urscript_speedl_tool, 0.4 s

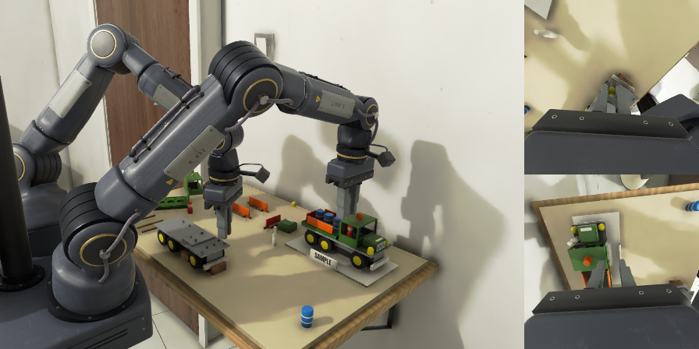R 198 376 857, 0 100 0, -74 0 -67, 26. L -75 433 856, 0 100 0, -31 0 -95, 13. Base. Camera 531, 1 33 95, 100 -2 0

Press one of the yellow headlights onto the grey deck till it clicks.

speedl(in_tool([0.000, 0.000, 0.000, 0.00, 0.00, 0.00]), a=5) # right
rq_move(194) # right
speedl(in_tool([0.000, 0.000, 0.039, 0.00, 0.00, 0.00]), a=5) # left
rq_move(255) # left
set_base([0.000, 0.000, 0.000])
